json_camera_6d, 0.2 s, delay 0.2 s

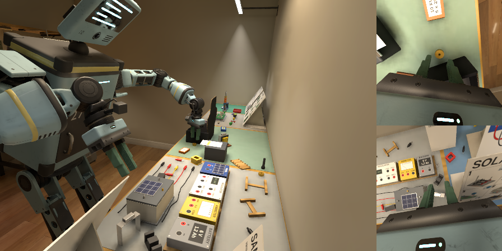R -151 107 535, 49 87 6, -27 21 -94, 27. L 43 71 1330, -4 96 28, -62 -25 75, 40. Base. Camera 505, 5 -96 -29
{"right": {"position": [-0.151, 0.107, 0.535], "rotation": [0.832, -0.440, -0.338, -0.268, 0.215, -0.939], "gripper": 0.027}, "left": {"position": [0.043, 0.071, 1.330], "rotation": [-0.787, 0.139, -0.601, -0.615, -0.248, 0.748], "gripper": 0.040}, "base": [0.000, 0.000, 0.000]}

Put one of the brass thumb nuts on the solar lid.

{"right": {"position": [-0.151, 0.107, 0.535], "rotation": [0.832, -0.440, -0.338, -0.268, 0.214, -0.939], "gripper": 0.027}, "left": {"position": [0.040, 0.096, 1.337], "rotation": [-0.787, 0.140, -0.601, -0.616, -0.248, 0.748], "gripper": 0.040}, "base": [0.000, 0.000, 0.000]}
